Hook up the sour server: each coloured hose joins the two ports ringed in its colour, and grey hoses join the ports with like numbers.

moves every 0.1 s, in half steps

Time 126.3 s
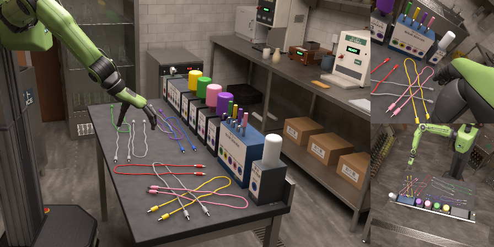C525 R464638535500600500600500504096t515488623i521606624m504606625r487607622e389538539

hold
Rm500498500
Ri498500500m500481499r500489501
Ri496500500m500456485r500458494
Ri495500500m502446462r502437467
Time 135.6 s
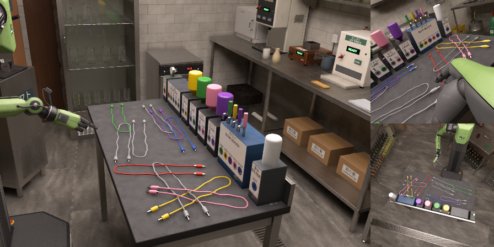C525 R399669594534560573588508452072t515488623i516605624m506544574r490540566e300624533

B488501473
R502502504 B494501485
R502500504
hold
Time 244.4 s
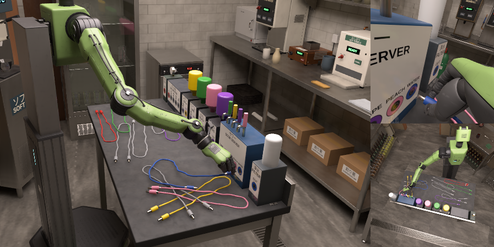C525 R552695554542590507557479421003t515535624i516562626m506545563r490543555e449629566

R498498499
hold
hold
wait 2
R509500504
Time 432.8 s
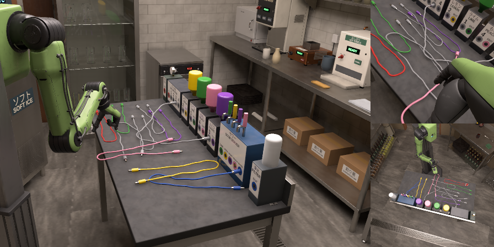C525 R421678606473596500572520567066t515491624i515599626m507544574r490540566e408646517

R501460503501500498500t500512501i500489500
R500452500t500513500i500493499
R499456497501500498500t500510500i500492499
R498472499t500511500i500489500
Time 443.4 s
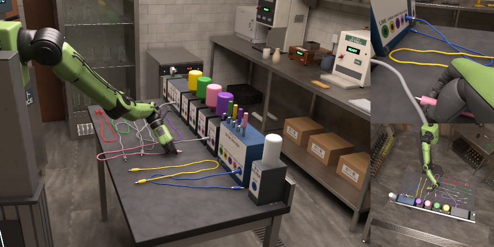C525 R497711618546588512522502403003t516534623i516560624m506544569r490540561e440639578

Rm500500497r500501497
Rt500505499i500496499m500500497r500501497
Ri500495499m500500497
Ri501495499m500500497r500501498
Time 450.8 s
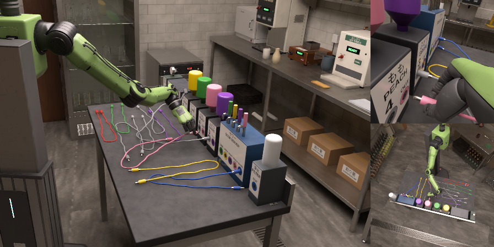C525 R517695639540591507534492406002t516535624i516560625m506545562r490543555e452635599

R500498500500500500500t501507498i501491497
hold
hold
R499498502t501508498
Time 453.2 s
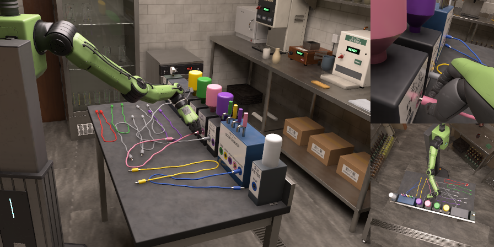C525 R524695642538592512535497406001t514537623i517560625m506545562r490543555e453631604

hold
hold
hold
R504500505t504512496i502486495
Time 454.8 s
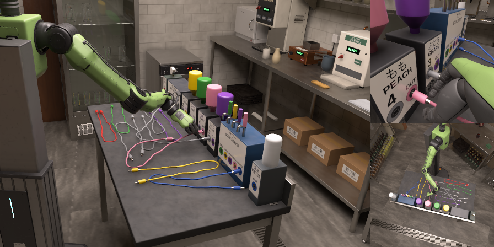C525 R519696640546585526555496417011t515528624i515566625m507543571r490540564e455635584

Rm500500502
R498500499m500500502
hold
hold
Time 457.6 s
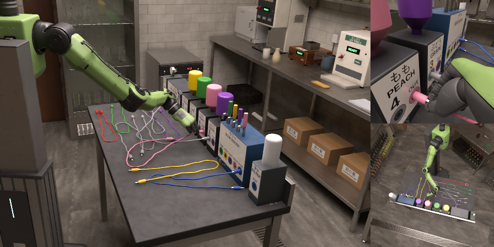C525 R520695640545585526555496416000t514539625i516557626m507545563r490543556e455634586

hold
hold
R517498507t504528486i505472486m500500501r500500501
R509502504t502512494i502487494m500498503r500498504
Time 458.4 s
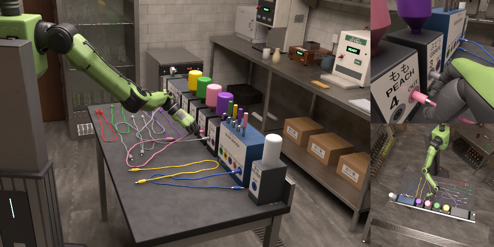C525 R520695640546585526555496417013t515527624i515567625m506543570r490541563e455634585

R483474493496500495500t500497500i499503500m500500502
R483452493496502492500i500499500m500500502r500500501
R480434494495502489500t500501500m500500502
R478422493494500487500m500500502
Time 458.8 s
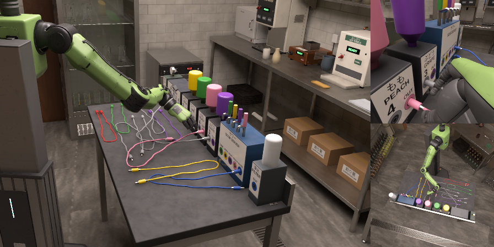C525 R517688639550584523554491416018t515524624i515571625m506543572r490540566e457632581

R478414493494498484500m500500502
R480414494495496482500m500500502
R483424496497496483500
R488440497496496488500
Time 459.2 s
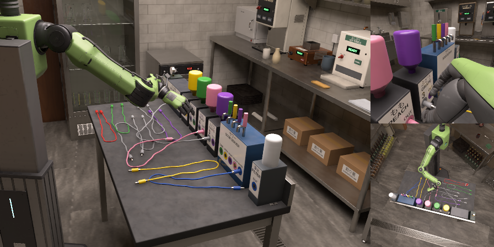C525 R512667637560577522554480418017t515524624i515570625m506543574r490540566e463624576

R494466498497498493500
R499488502
hold
hold
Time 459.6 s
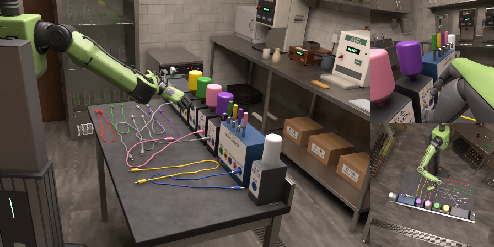C525 R511663637562575521554478419017t515524624i515570625m506543574r490540566e465622576

B499500501
B491500510
B477499526
B462498545
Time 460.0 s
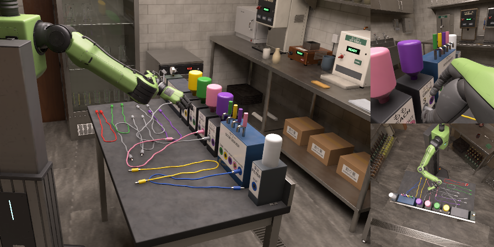C525 R509663639562576523557478421017t515524624i515570625m506543574r490540566e464622575

B451497556
R497496493 B446497560
R498498499 B448497558
B455498551
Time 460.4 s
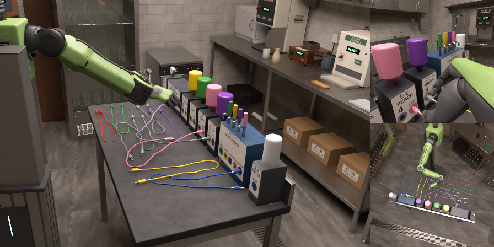C525 R494662642557575534570478432017t515524624i515570625m506543574r490540566e461622573

B467498537
R501504506 B483499520
R499502504
R499502504
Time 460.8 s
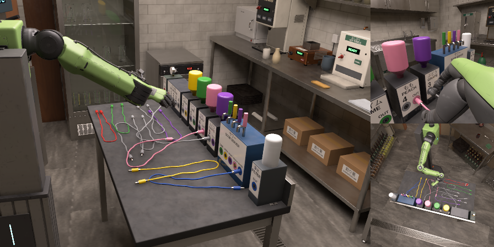C525 R488663643554575538575478437017t515524624i515570625m506543574r490540566e460622572

hold
hold
hold
hold
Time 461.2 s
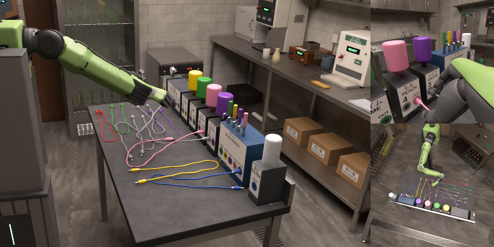C525 R489663643554575537574478437017t515524624i515570625m506543574r490540566e461622572

hold
hold
R500504500
R501516498e500518500
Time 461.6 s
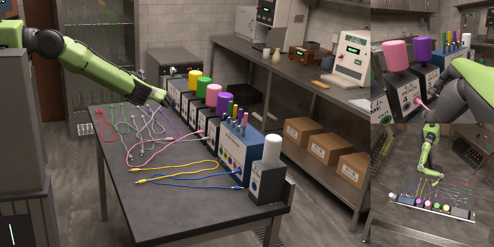C525 R489663643554575537574478437017t515524624i515570625m506543574r490540566e461622572

R498534499e500534500
R499548502e498546499
R499554502e498548499
R499552502e498546499
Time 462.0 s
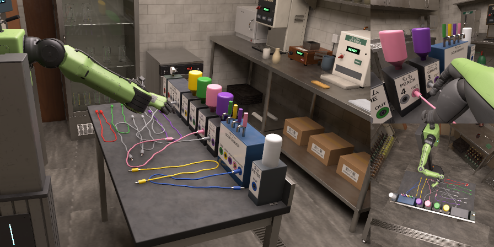C525 R489673643554576537575478437017t515524624i515570625m506543574r490540566e460631571

R497544501e500544500
R497542501e500544500
R499534502e502540501
R499520502e501526503
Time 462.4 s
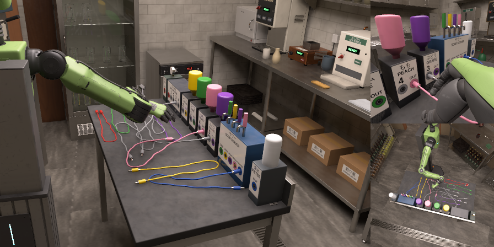C525 R489682643554575537574478437017t515524624i515570625m506543574r490540566e460640571

hold
hold
hold
hold
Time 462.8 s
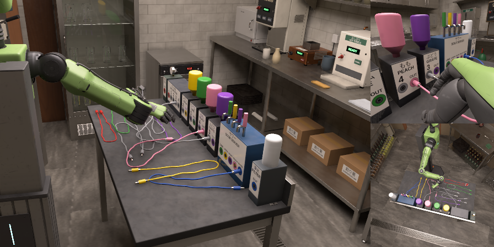C525 R489683643554575537574478437017t515524624i515570625m506543574r490540566e461642572

hold
R486508493506500502500
R470518487514502504500
R466530482516508508500
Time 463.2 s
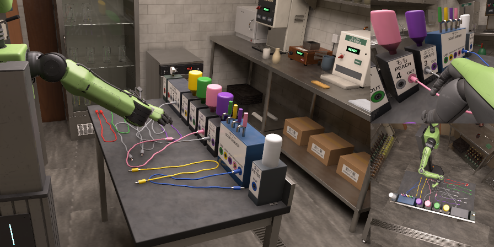C525 R485685642553574542574484435017t515524624i515570625m506543574r490540566e460643570

R469542482514514512500
R477548487506516513500
R484548492499518512500
R486540496498516511500
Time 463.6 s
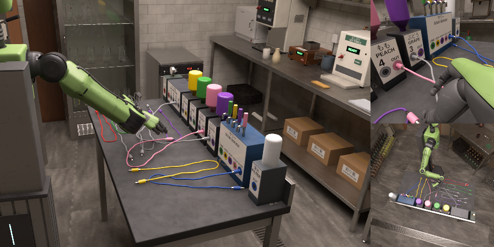C525 R480696639551577538566493425017t515524624i515570625m506543574r490540566e455650569

R488532499496510509500
R493518500497506505500
R498506499499502502500
R500500500
hold
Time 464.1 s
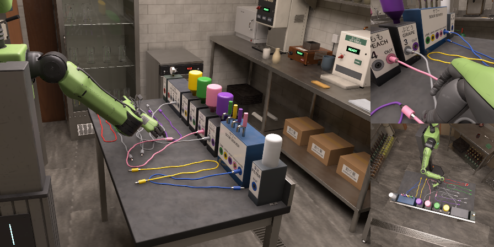C525 R479699639550579535563494423017t515524624i515570625m506543574r490540566e451654571

hold
hold
hold
R500498500
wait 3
R514498514504510501500t500503500i500497500
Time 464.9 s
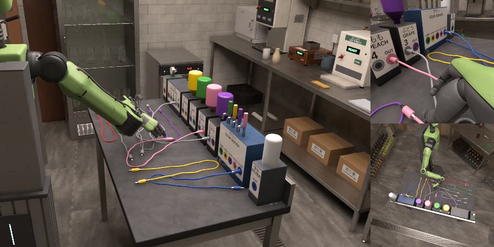C525 R479699639550579535563494422017t515524624i515570625m506543574r490540566e451654571

R527496528507518500500
R533496537509526501500t500501500i500501500
R535498538509530504500t501508498i501493498m500500499r500500499
R528506530504530508500t500501500i500498500m500501500r500501500
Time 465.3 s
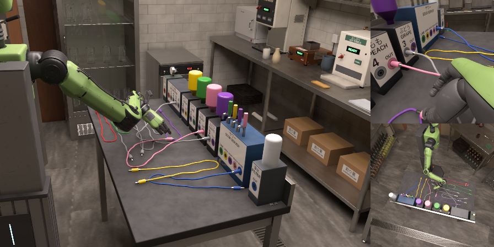C525 R486698646554578530548500412012t515528624i516567625m506543574r490540566e448654582

R518516519501526510500t501508498i501493499m500500499r500500499
R508526510497520512500t501518494i502484495m500500497r500500497
R501534503494514513500t500501500i500499500m500500501r500500501
R497536501494510513500t499490503i498508503
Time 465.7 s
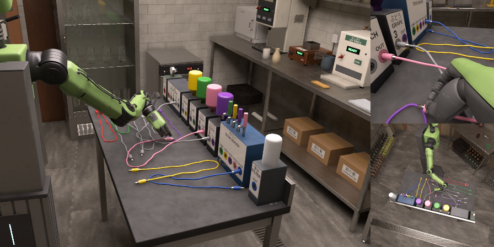C525 R488705648551584519532502405000t516538622i517558623m506543573r490540565e442654592

R497532501496506509500t499487504r500500502
R497528501498504506500i499505501
R498522499499502504500
hold
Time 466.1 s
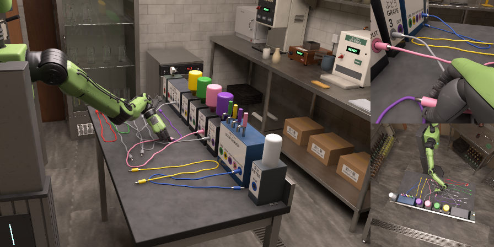C525 R488710648547587516530502404011t516528624i515566625m506544575r490540566e439654596

R501508498
Rt498499500
Rt498498500
Rt498503500i500496500
Ri500495500
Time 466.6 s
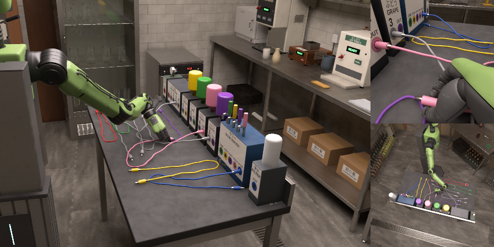C525 R488710648547587517530502405009t516530624i515564625m506544575r490540566e438654596

Rt498503500i500495500
Rt499504500i501495500
R503506495i501495500
Rt498505500i500500499
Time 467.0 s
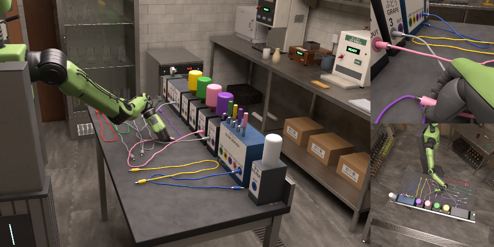C525 R487710649547587517530503405006t517531625i516560626m506544575r490540566e438654597

Rt498502499i500497499
Rt499509497i501490497m500500498r500500499
Rt500516495i503483495m500500497r500500497
Rt500521493i503481493m500500497
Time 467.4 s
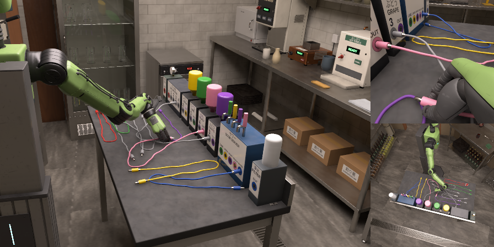C525 R487710649547587517530503405004t517531624i516557625m506544572r490540564e438654597

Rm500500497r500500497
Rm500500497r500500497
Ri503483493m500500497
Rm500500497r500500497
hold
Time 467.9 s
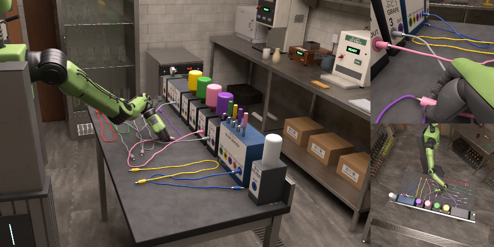C525 R487710649547587517530503405004t517531624i516556625m506544568r490540560e438654597

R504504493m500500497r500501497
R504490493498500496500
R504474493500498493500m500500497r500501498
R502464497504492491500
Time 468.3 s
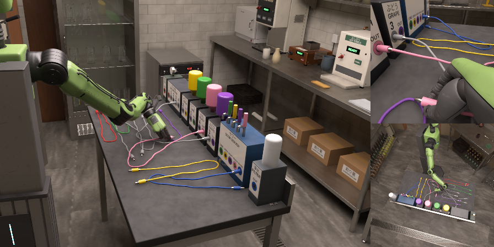C525 R488708648549586517531502405003t515532624i516557625m507544565r490541557e440654595

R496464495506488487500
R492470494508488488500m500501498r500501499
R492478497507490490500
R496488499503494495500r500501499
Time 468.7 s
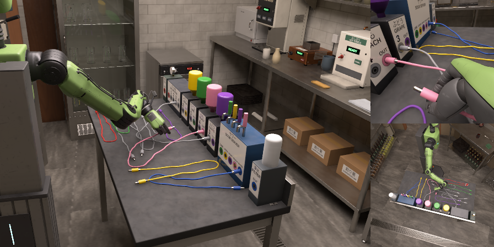C525 R487701648554580526539503408000t515540622i517550623m507545563r490542556e444654587

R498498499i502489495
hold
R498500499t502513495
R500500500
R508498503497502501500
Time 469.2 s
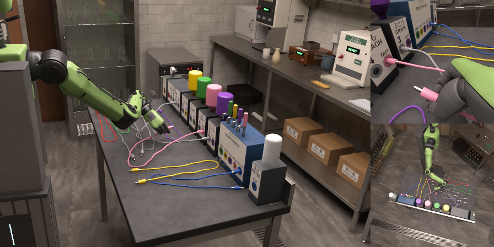C525 R487700648554580526540503408000t515540622i517550623m507545562r490543555e444654587

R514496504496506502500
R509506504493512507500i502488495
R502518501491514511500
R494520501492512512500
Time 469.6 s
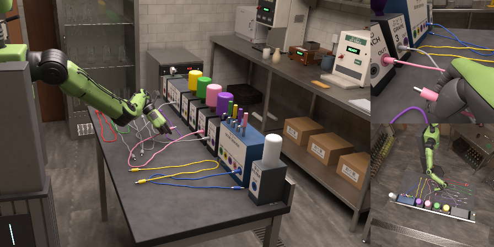C525 R489702648552584518532501405000t515540622i517550623m507545562r490543555e442653593

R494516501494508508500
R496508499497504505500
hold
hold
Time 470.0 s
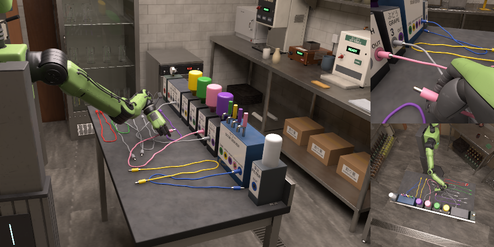C525 R488705648548586514529500404000t515540622i517550623m507545562r490543555e440653596

R500500500
hold
Rt501507498i501494498
Rt500499500i500499500
Rt500499500i500501500
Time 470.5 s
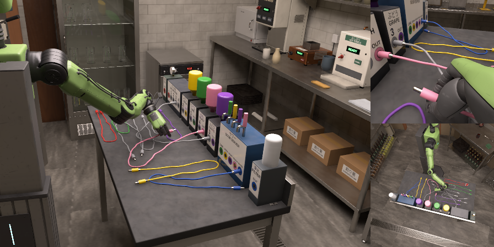C525 R488705648548586514529500404000t515539623i517551624m507545562r490543555e440653596

Rt500498500i500503500
Rt500492501i499510501m500499503r500499503
Rt500485501i498518501m500499504r500499505
Ri498516501m500499508r500499506
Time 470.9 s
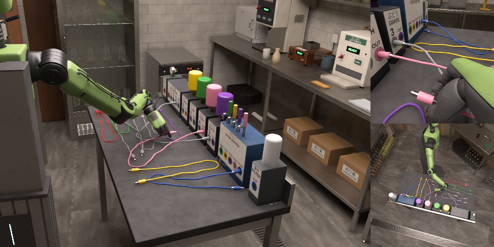C525 R488705648548586514529500404002t515534623i516557624m507544564r490542557e440653596

Rt500491501i499511501m500500505r500499506
Rr500499505
Rm500500502
Rr500499502
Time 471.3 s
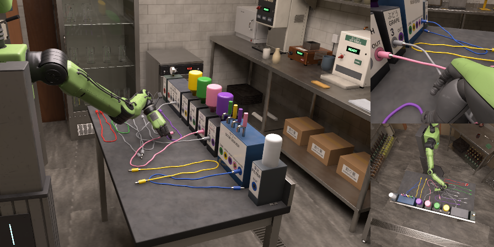C525 R488705648548586514529500404021t514522624i515572626m507544570r490541565e440653596

Rm500500502
R500494500502496497500m500500502
R503486499506492492500m499500502
R501478498509486487500m499500502
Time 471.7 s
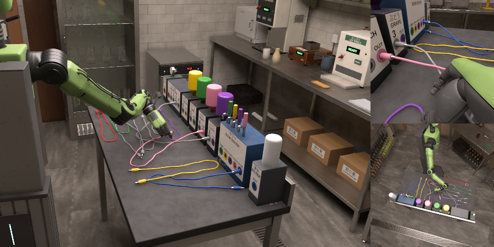C525 R488703648550585517532501405021t514521625i515572626m506543573r490540566e441653594

R492474497512478486500
R479476496512474486500m500500501
R468480493509474489500
R467486492507476493500
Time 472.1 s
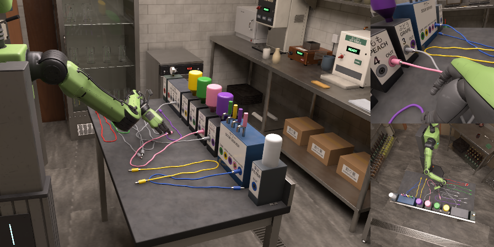C525 R484698648554577533548504413021t514522625i515572626m506543574r490540566e447654582

R469492492505480496500
R477496495501486498500
R489498498
R497500501500500500500
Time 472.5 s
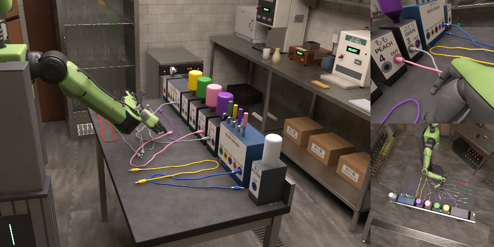C525 R480696647551576541558505418021t514522625i515572626m506543574r490540566e449654577

hold
hold
R506478499502492494500t501504499i500497499
R513458499501486488500t501510498i501491498m500500498r500500499
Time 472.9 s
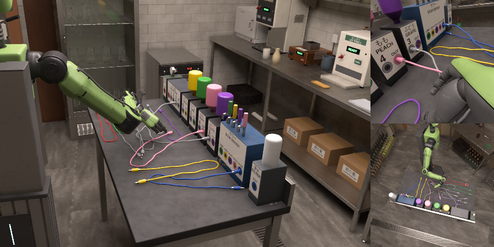C525 R480695647552575542559504420020t515522624i515571625m506543574r490540566e450653576

R524452497493482486500t501504499i500496499m500501500r500501500
R530460491486482486500t501508499i501492499m500500498r500501498
R535478487482490488500t499496501i499504501m500500501r500500501
R534494484479498491500t500503500i500497500m500500501r500499500
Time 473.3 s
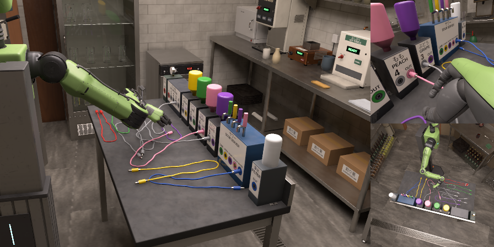C525 R486687645554573541568491427009t516530623i516565624m506543573r490541565e457646573

R522500488486500496500t499495501i499505501r500500501
hold
hold
hold
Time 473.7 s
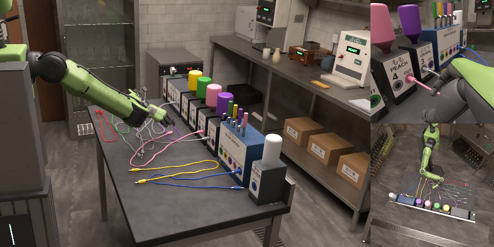C525 R489687643555575537568485428016t515525624i515569625m506544574r490541566e458645573

B501500501
B505500509
B511500523
B514500533
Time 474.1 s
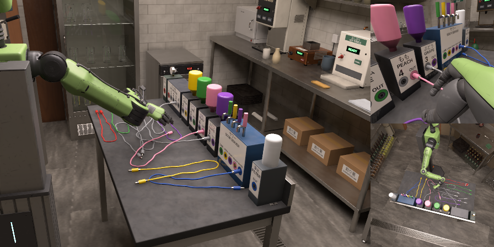C525 R485687650554575539570486430017t515525624i515569625m506544574r490541566e456645577

B511500529
hold
hold
hold
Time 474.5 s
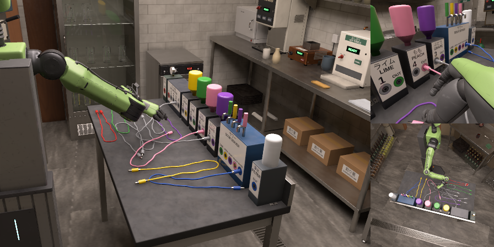C525 R479687658552575541573486433017t515525624i515569625m506544574r490541566e453645586

hold
hold
hold
hold
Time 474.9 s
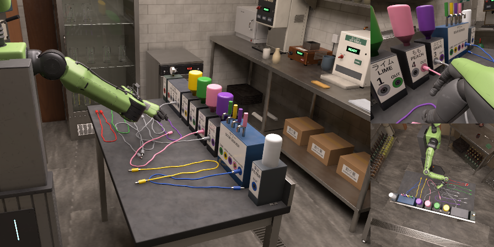C525 R480687658553575541573485433017t515525624i515569625m506544574r490541566e453645585

hold
R501524498499500504500
R501550498499502509500
R501556498501502510500
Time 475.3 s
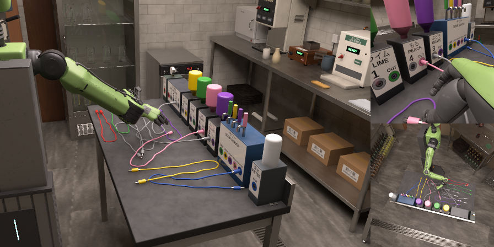C525 R480694657550577540573488432017t515525624i515569625m506544574r490541566e451648585

R500548500502500508500
R498528499
hold
hold
hold
